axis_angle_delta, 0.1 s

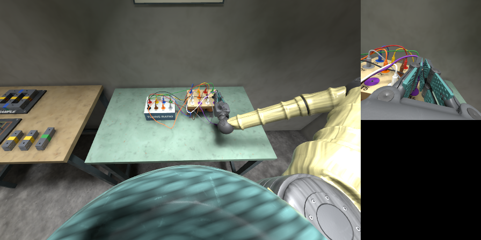R 666 -426 216, 97 -25 0, -25 -97 0, 6. Base. Head -16 53. Camera 121 -21 809, 58 -17 -80, -28 -96 0

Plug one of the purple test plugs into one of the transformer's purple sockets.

position: 0.0 0.0 -0.9; rotation: 0.15 0.99 0.01 0.3; gripper: 0.5
base: 0.0 0.0 0.0
head: 0.1 0.0
